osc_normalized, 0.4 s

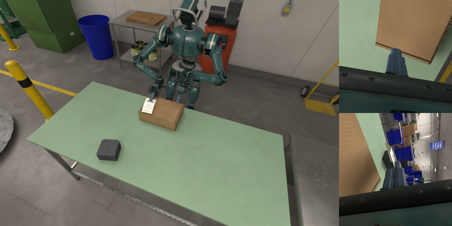R 630 -73 1011, 98 8 -18, 18 1 98, 0. L 578 116 1026, 40 -15 -90, -91 0 -41, 0. Base. Camera 1426 363 1857, -63 -23 -74, -36 93 2

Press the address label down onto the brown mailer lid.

[-0.277, 0.301, -0.036, 0.003, 0.021, -0.066, 1.00, 0.133, -0.078, -0.016, -0.078, 0.135, -0.023, 1.00, 0.000, 0.000, 0.000]
